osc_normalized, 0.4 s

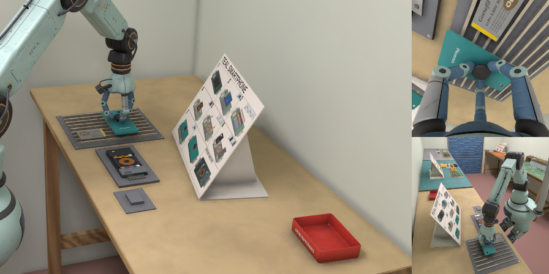R 422 347 54, 0 1 -100, 1 100 1, 28, tips 0 -21 146, 20 12 146, -19 11 146. Base. Camera -189 -1517 907, 40 82 -42, 91 -41 7

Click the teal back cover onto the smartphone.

[-0.124, -0.567, 0.045, 0.000, 0.000, 0.000, 0.82, 0.000, 0.020, -0.013, -0.025, -0.019, -0.025, 0.026, -0.013, -0.025, 0.000, 0.000, 0.000]
